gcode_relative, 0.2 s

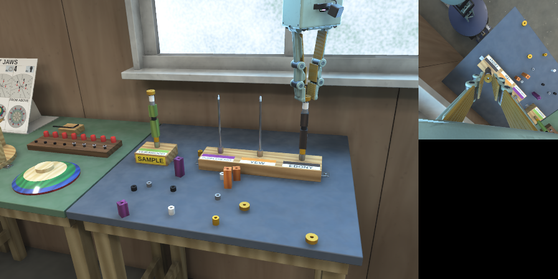R 579 -216 239, 0 0 -100, 79 61 0, 25. Base. Camera 562 721 515, 27 -87 -41, -96 -28 -5

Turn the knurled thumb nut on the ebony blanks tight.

G91 G1 X0.3 Y-0.1 Z-0.1 A0.0 B0.0 C-17.6 S17.3
